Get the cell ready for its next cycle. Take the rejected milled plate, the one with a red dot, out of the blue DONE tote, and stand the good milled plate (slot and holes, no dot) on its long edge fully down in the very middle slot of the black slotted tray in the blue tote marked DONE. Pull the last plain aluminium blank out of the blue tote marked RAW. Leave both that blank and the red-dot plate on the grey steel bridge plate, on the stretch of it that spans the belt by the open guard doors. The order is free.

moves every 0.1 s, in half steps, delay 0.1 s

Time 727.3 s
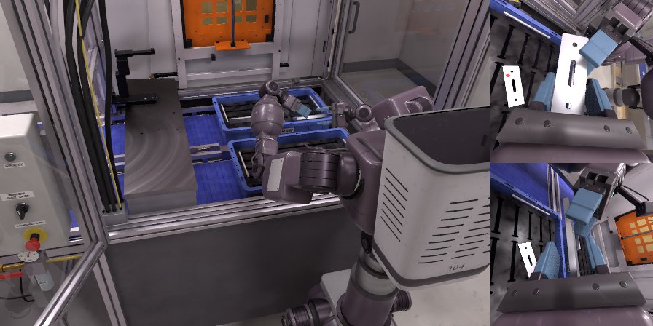C537 R575706597409528531489413547043e653747526 L564704601585552490519452414050e522718528

R500500500500500500460
R500500500500500500460
hold
R500500500500500500470
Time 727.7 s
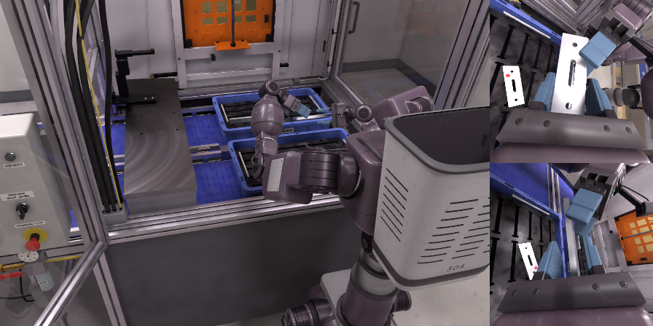C537 R575706597409528531489413547022e653746526 L564704601585552490519452414050e522718528

hold
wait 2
L500500500500500500526
hold
hold
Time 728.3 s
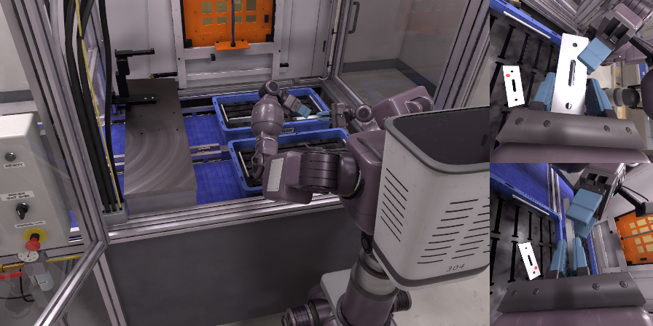C537 R575706597409527530489413547009e653747526 L564704601585552490519452414050e522718528

hold
hold
hold
L498500499
